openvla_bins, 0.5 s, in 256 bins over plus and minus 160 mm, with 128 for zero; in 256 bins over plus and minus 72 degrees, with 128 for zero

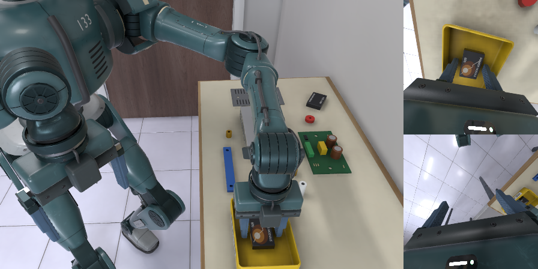R -167 103 463, 3 75 66, 67 -51 54, 110. L 116 185 607, 3 75 66, 100 -4 0, 56. Base. Camera 1325, -3 -75 -66

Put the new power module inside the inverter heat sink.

128 128 128 128 128 128 255 135 94 118 128 120 121 130 128 128 128
